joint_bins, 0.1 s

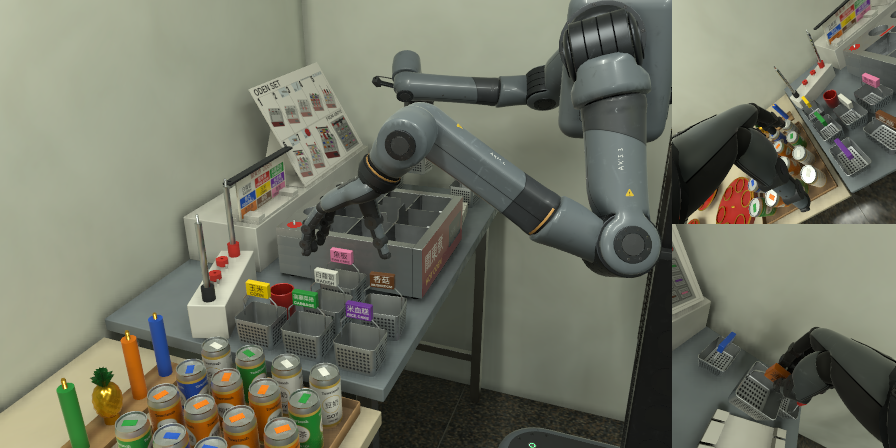R joints 26 39 -21 84 9 -109 106, 573 -440 232, 0 -1 -100, -6 -100 1, 8, tips 17 36 123, 25 61 124, 6 60 125, -13 40 59. L joints -17 22 25 136 37 -88 -4, 397 428 288, 0 0 -100, -100 0 0, 96, tips 17 13 122, 29 -106 123, 6 -107 125, -18 -107 121. Torso joints 786. Base. Camera 3 1278 741, 40 -82 -40, -91 -42 -5

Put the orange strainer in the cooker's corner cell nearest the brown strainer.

122 128 124 149 126 125 121 0 128 128 128 128 128 128 128 128 128 128 128 128 128 128 128 128 128 128 128 255 128 128 128 128 128 128 128 128 128 128 128 128 128 128 128 128
